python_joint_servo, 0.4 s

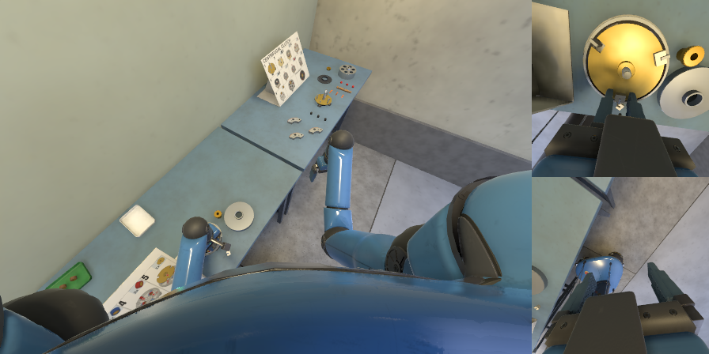R joints 15 11 104 0 -115 -15, 474 -324 179, 0 0 -100, 0 -100 0, 94. L joints -11 -22 118 0 -96 58, 297 172 74, 0 0 -100, 72 -69 0, 27. Torso joints 845. Base. Camera 96 -11 895, 50 -8 -86, -17 -99 0
right.servo_j([0.267, 0.192, 1.821, 0.000, -2.011, -0.267])
right.gripper.move(0.094)
left.servo_j([-0.198, -0.378, 2.062, -0.001, -1.679, 1.004])
left.gripper.move(0.027)
torso.move(0.845)
base.move(0.000, 0.000, 0.000)

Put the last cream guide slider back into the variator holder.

left.servo_j([-0.198, -0.379, 2.070, -0.001, -1.687, 1.004])
left.gripper.move(0.029)
